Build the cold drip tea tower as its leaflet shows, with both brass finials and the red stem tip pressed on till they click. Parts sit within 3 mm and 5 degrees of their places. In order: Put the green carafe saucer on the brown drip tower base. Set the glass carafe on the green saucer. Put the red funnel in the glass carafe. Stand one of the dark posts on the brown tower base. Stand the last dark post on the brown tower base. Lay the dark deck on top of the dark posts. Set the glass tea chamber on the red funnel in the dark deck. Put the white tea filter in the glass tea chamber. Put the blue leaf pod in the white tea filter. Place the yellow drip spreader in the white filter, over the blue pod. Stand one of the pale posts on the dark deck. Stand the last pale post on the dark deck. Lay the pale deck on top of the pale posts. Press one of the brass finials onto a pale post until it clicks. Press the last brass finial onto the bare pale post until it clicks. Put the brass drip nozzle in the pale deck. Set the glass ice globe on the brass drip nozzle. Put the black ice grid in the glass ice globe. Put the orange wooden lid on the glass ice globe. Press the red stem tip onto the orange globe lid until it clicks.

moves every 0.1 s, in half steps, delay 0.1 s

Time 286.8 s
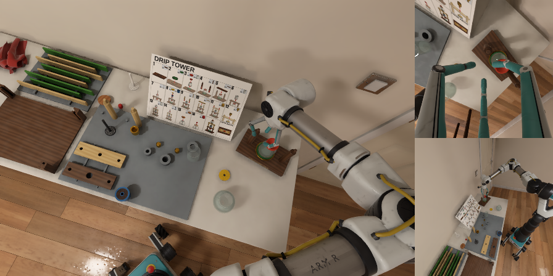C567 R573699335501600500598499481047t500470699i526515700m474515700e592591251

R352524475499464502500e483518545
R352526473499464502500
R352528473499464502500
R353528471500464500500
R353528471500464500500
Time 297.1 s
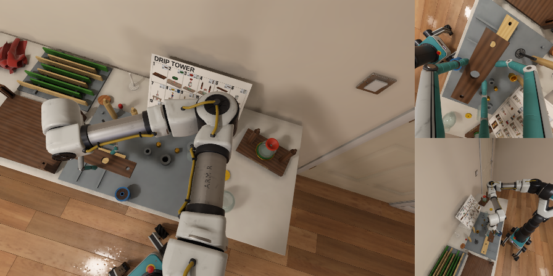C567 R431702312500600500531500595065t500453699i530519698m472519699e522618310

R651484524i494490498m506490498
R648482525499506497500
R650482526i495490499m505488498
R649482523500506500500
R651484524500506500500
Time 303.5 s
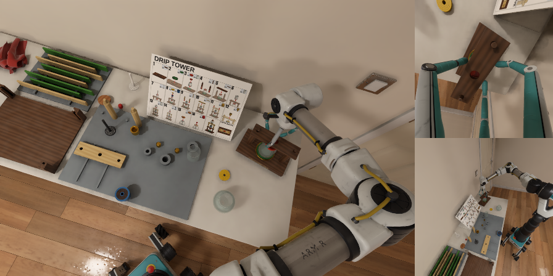C567 R592711341503600498549500587072t500448699i532521698m469521699e590600257

Rt500490500i515506500m485507500
Rt500497500i507503500
Rt500502500m497501500
R497494497t500504500
R497474497t500504500
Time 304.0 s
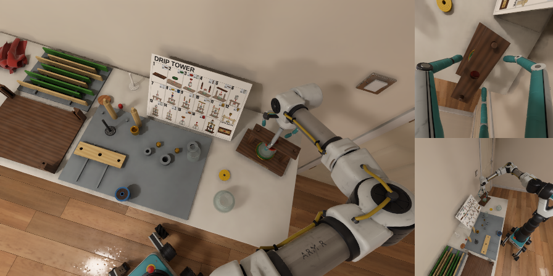C567 R592711341503600498549500587110t500436700i552530699m449530699e590600257

R497446497e503500491
R491412497500498500500e507494481
R477392494500496500500e509490476
R441410487499492502500e507490481
R406444478499486502500e503492491
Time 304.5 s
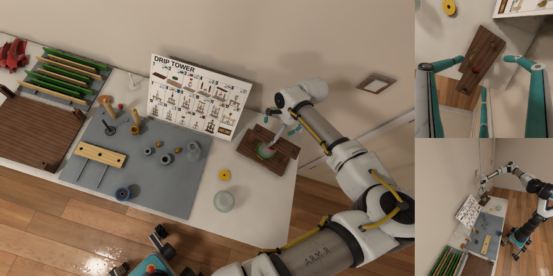C567 R591701341503600498548500588108t500440699i552530699m448530699e592599253

R377488474499482502500e499500504
R366516471499478502500e494504515
R357534471499478502500e492510523
R356540468499478502500
R356542468501478503500
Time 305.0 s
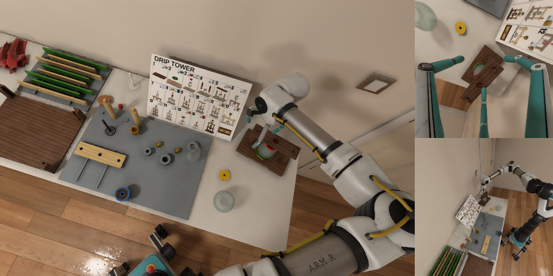C567 R570697337503600499538500593108t500440699i552530699m448530699e592598252

R356542468501478503500
R356544468501478503500
R356544468501478503500
R358544469501478503500
R358544469501478503500e462526567
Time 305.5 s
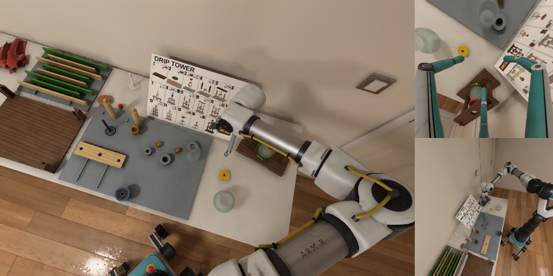C567 R542706331502600500524500597108t500440699i552530699m448530699e589599260

R364542469500478504500
R374538472499480504500
R396530476499484502500
R422522482499488502500
R452512486
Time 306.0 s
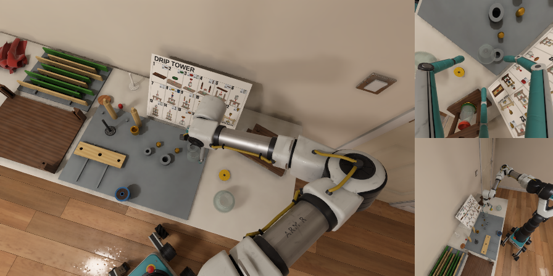C567 R517714326501600500510500599108t500440699i552530699m448530699e581603273

hold
hold
hold
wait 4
R503496497
hold
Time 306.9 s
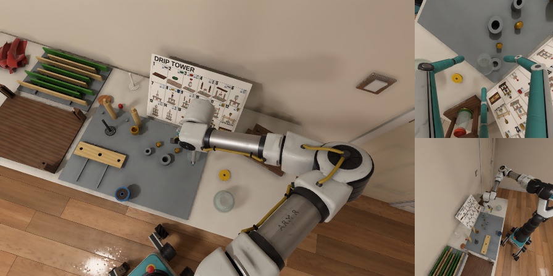C567 R511716325500600499507501600108t500440699i552530699m448530699e578604276

hold
hold
R499498497
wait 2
R499514497t500506500i495497500m505497500
R501530498t500511500i490494500m510494500
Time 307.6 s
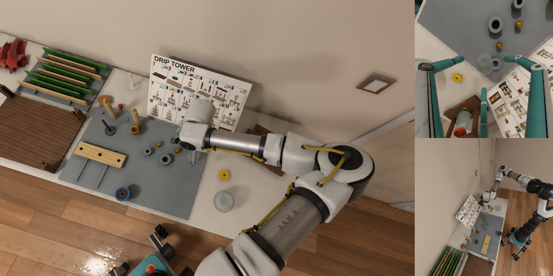C567 R511716325500600499507501600107t500440700i552530699m448530699e579604276

R501544496t500512500i490494500m510494500
R501548496t500502500i497498500m503498500
R501542496t500507499i492495499m509495499
R499532497t500501500i499500500m501500500
R499520497t500506500i494497500m506497500
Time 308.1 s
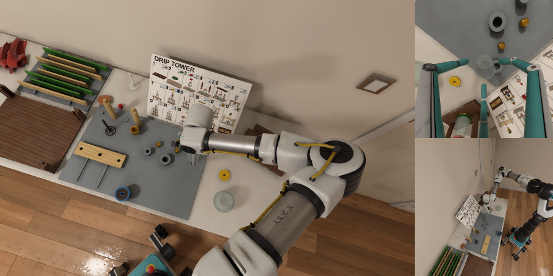C567 R511724325500600499507501600077t500454699i539522699m462522699e576605278

Rt500500501i501500501m499500501
Ri501500500
Rm498501500
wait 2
Rt500503499i498499500m503499500
Rt500509499i493496500m508496500
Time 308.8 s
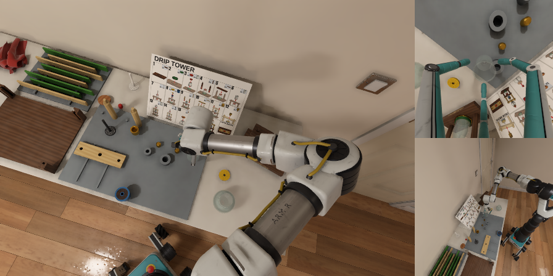C567 R511726325500600499507501600078t500455700i539523699m461523700e576606279

Rt500512500i490494500m510494500
Rt500512500i490494500m510494500
Rt500510500i490494500m510494500
Rt500503499i495497499m505497499
Rt500507498i489494497m511494497
Rt500513496i483490494m517490494
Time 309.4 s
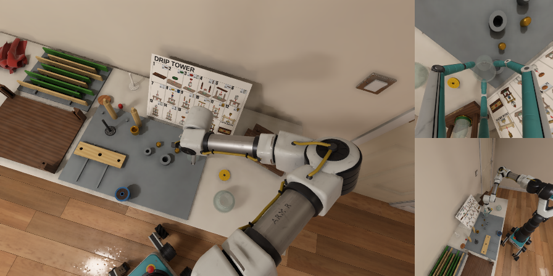C567 R511726325500600499507501600052t500469699i529516700m472516700e576606279

Ri483490495m517490495
hold
hold
R500474496
R500450496
R501436498
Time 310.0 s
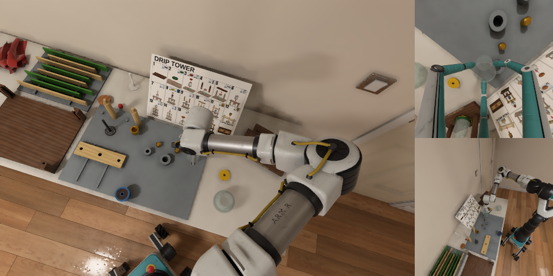C567 R511726325500600499507501600050t500470699i528516699m473516699e576606279

R501438496
R501456498
R499474497
hold
hold
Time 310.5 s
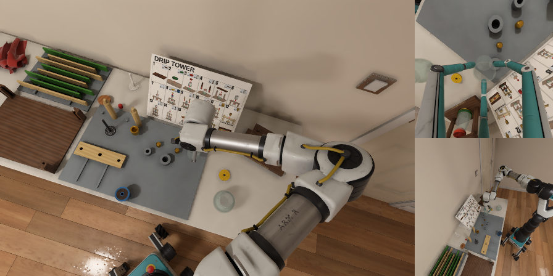C567 R511717325500600500507500600050t500470699i528516699m473516699e578604276

hold
hold
R522484499
R546470502500502500500e525492467
R579450506502504501500e541484443
R603436509502506501500e549480426
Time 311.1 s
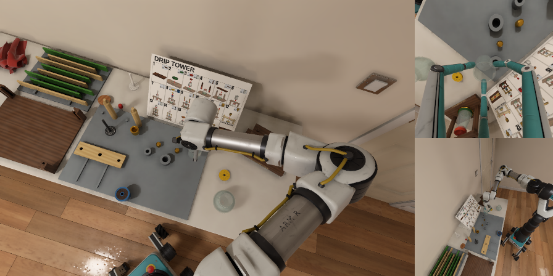C567 R513715325500600499507501600050t500470699i528516699m473516699e580603274

R620428510500508500500e553480415
R628424511501508498500
R630422512501508498500
R632420513501508498500
R632422513500508500500
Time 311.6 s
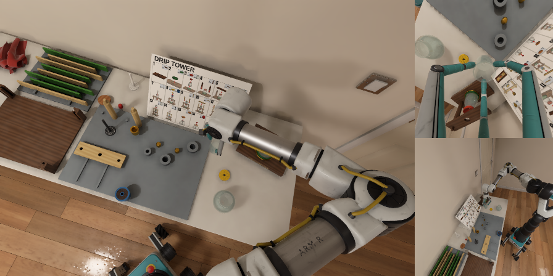C567 R535702328500600500512500599050t500470699i528516699m473516699e589599259

R634426513500508500500e525492439
R638434513500508500500
R642444514500508500500
R646458516501508498500
R646472516501510498500
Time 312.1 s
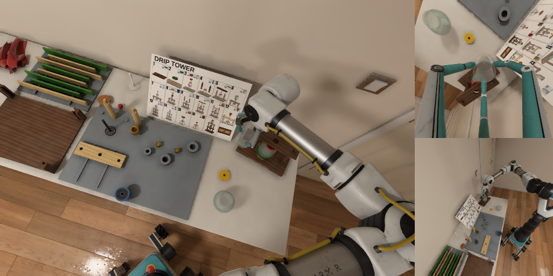C567 R562689331499600500517500599050t500470699i528516699m473516699e594597246

R642486514501510498500e502506494
R634494513
R609498511501506498500
R583500507
R548500503501504498500
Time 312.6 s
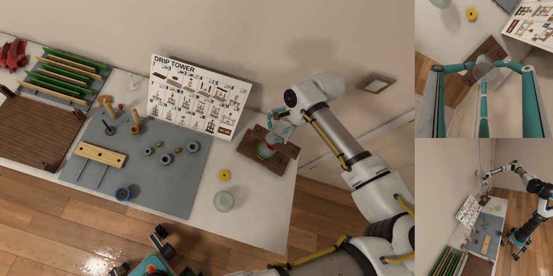C567 R589686335499600500523500597050t500470699i528516699m473516699e595596242

R523498500
hold
hold
hold
hold
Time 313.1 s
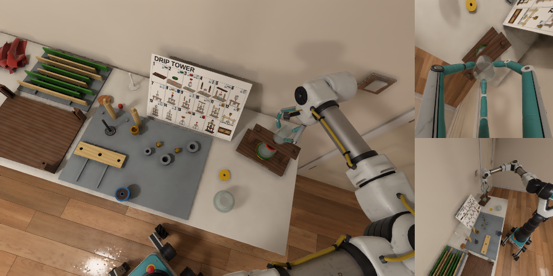C567 R595687335500600501524499597050t500470699i528516699m473516699e595596242

hold
hold
R496496499
hold
R494496500
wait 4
R499502497
R497506497
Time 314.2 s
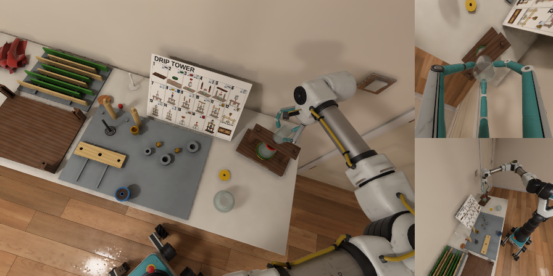C567 R595687335500600501524499597050t500470699i528516699m473516699e595596243

R497510497t500511498i483490495m518491495
R496512499
R496514499
R498516499
R499522497
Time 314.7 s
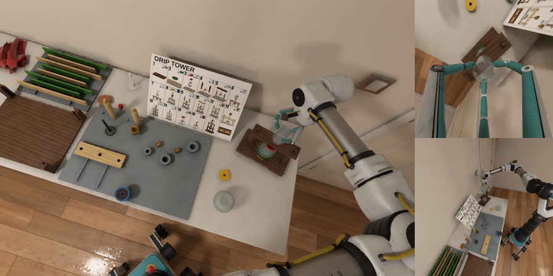C567 R595689335500600501524499597050t500470699i528516699m473516699e595597243

R499528497
R496528499
R496524499
R496516499
hold
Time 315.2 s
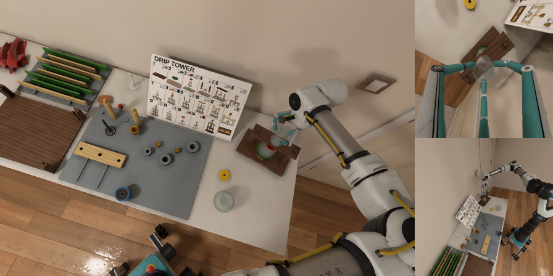C567 R595694335500600501524499597050t500470699i528516699m473516699e595597244

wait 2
Rm517490495
hold
Rt500509499i487493497m513492497
Rt500503499i495498499m504498499
Rt500499500i501500500m500501500
Rt500499500i501501500m499501500
Rt500498500i501501500m499501500
Rt500498500i502501500m498501500
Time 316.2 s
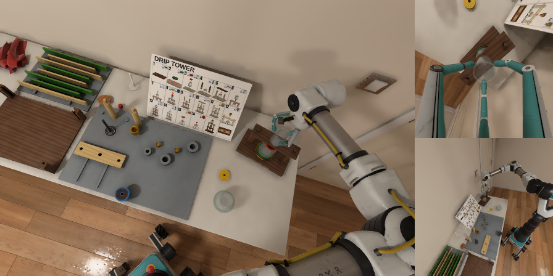C567 R595695335500600501524499597054t500468699i530517699m472517699e595598244

Rt500494500i505503500m495503500
Rt500489500i509505500m490505500
Ri507504500
Rt500494500
hold
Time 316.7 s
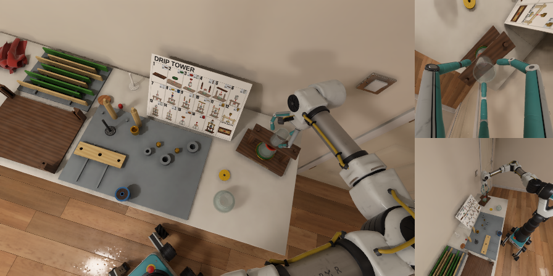C567 R595696335500600501524499597074t500457699i538522699m462522699e595598244

hold
R499494497
R499480497
R499460497e499502502
R496434499
R496414499
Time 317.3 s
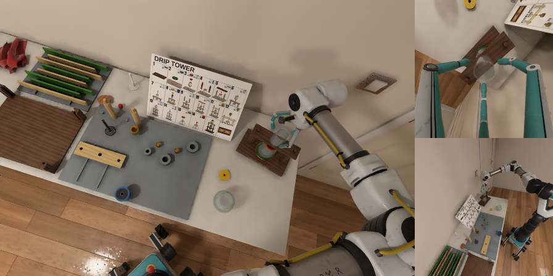C567 R595694335500600501524499597077t500455699i539522699m461522699e595597244

R496404499
R499406497e499492502
R499422497e499496504
R498442499
R496464499
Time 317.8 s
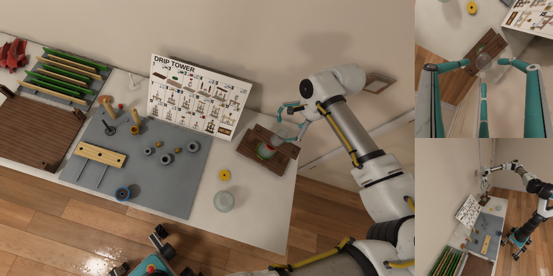C567 R595677335500600501524499597077t500455699i539522699m461522699e596595241

R496480499
hold
hold
hold
B501500501
